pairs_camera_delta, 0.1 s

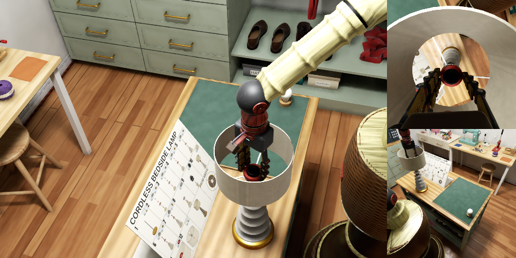R 167 109 1262, 10 66 74, 73 46 -50, 53. Base. Camera 1383, -9 -66 -75

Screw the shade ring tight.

position x=+0 y=+0 z=+1 rotation rx=+1.6 ry=+11.3 rz=+12.6 grip=+10 | base forward=+0 left=+0 turn_left=+0.0
